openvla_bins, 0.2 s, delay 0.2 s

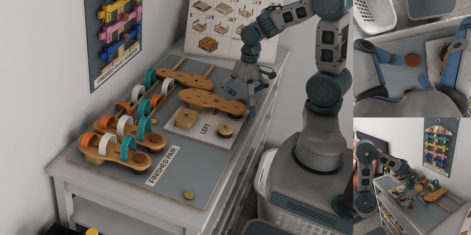R 242 -73 1559, -7 81 59, -98 5 -18, 47, tips 0 -33 128, 124 0 138, 0 33 128, -124 0 138. Base. Camera 876, 6 -81 -59

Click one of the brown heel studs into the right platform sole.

127 134 132 128 128 128 75 128 128 128 128 128 128 128 128 128 128 128 128 128 128 128
